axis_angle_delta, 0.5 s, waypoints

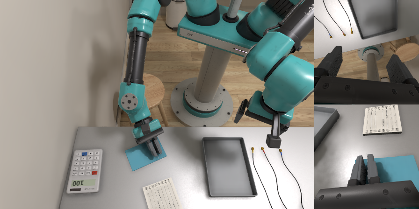R 842 -27 27, 50 71 -50, 81 -58 0, 8. L 696 219 193, 0 0 -100, 0 -100 0, 94. Camera 1072 81 712, -50 -23 -84, -44 90 1

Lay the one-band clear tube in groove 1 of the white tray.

right position: 0.0 0.0 -0.1; gripper: 0.4
left position: 0.0 0.0 0.0
